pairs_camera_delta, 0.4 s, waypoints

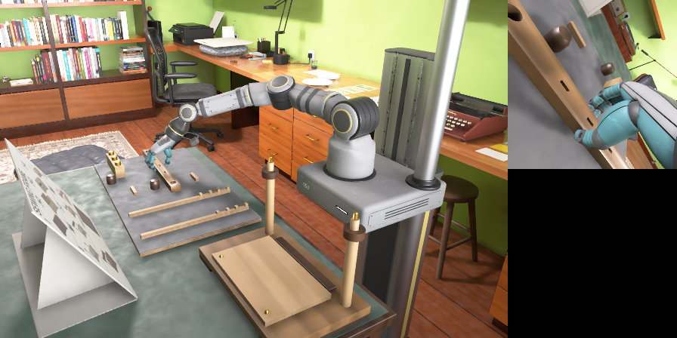R -320 -9 1423, -12 79 60, -88 19 -43, 26, tips 13 20 104, 20 59 105, 6 59 105. Base. Camera 620, 0 -91 -42

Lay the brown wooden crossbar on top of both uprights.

position x=+0 y=-29 z=-13 rotation rx=+0.0 ry=+0.0 rz=-0.1 grip=-15 thumb thumb_x=+4 thumb_y=+32 thumb_z=-13 index index_x=-2 index_y=-18 index_z=-5 middle middle_x=-1 middle_y=-17 middle_z=-6
